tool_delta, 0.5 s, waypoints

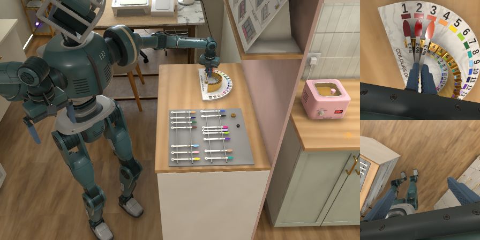R -381 685 707, 0 100 0, -68 0 -73, 110. L 164 1139 1636, 0 100 0, 92 0 -38, 7. Base. Camera 1191, -1 68 73, 100 1 0

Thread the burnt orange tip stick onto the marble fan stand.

L500500503500500501515 B500500500
